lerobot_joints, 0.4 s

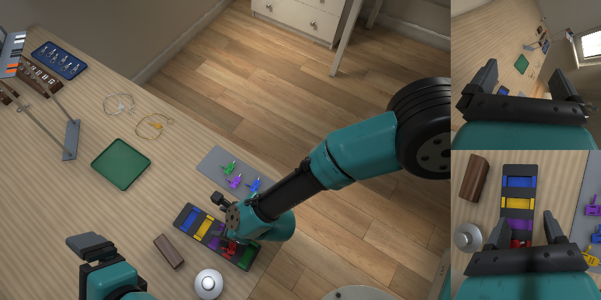R joints -23 59 95 66 -22 109, 669 55 59, 64 18 -75, 29 -96 2, 60. L joints 1 19 94 95 -11 112, 712 306 416, 90 4 -44, 34 -70 63, 94. Camera 487 226 878, 33 -38 -87, -81 -58 -5
{"right_j1.pos": -23.4, "right_j2.pos": 58.7, "right_j3.pos": 95.0, "right_j4.pos": 65.7, "right_j5.pos": -21.7, "right_j6.pos": 108.7, "right_grip.pos": 64, "left_j1.pos": 0.6, "left_j2.pos": 19.4, "left_j3.pos": 93.6, "left_j4.pos": 94.7, "left_j5.pos": -10.6, "left_j6.pos": 112.4, "left_grip.pos": 100}

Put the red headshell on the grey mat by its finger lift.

{"right_j1.pos": -26.0, "right_j2.pos": 60.3, "right_j3.pos": 93.9, "right_j4.pos": 75.1, "right_j5.pos": -18.0, "right_j6.pos": 99.1, "right_grip.pos": 64, "left_j1.pos": 0.7, "left_j2.pos": 19.4, "left_j3.pos": 93.6, "left_j4.pos": 94.6, "left_j5.pos": -10.5, "left_j6.pos": 112.4, "left_grip.pos": 100}
